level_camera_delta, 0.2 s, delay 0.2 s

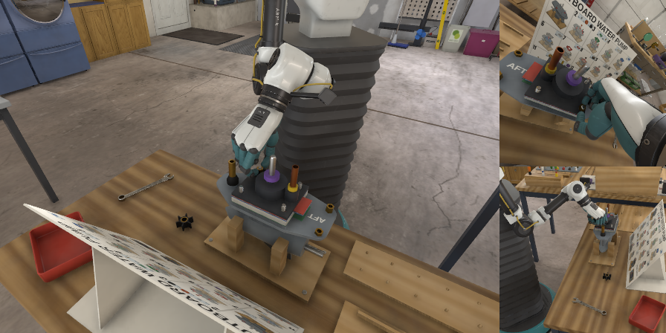R 22 370 464, 0 100 0, -66 0 -75, 8, tips 17 29 107, 18 60 109, 7 43 74, -10 40 66, -22 39 60. Base. Camera 562, 1 61 79, 100 -1 0

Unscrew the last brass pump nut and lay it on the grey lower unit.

R502500499500558501495t500504500i500499499m500500500r500500500l501500500
